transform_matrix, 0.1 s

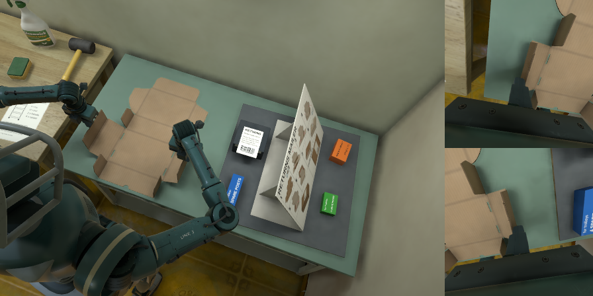R 476 -140 128, -1 -1 -100, 18 -98 1, 0. L 399 264 128, 1 0 -100, 19 -98 0, 0. Base. Camera 82 -461 1262, 40 18 -90, 51 -86 5
right matrix: 0.983 0.182 -0.007 0.476 0.182 -0.983 -0.007 -0.140 -0.008 0.006 -1.000 0.128; gripper: 0.000
left matrix: 0.981 0.192 0.008 0.399 0.192 -0.981 0.002 0.264 0.008 -0.001 -1.000 0.128; gripper: 0.000
base: 0.000 0.000 0.000

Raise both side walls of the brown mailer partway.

right matrix: 0.983 0.181 -0.016 0.469 0.182 -0.982 0.048 -0.098 -0.007 -0.050 -0.999 0.137
left matrix: 0.981 0.192 0.022 0.406 0.193 -0.980 -0.045 0.223 0.013 0.049 -0.999 0.137
